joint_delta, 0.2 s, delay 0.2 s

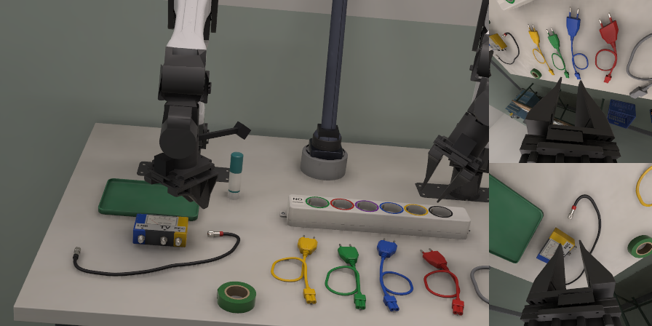R joints 1 12 100 70 88 43, 343 -261 86, -4 4 -100, 67 74 0, 30. L joints 17 11 87 64 68 -2, 380 139 156, 17 -45 -88, 42 84 -35, 30. Camera 1625 -232 762, -91 3 -42, 0 100 8

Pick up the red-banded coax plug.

R522417638437505764500 L596480528361388512500
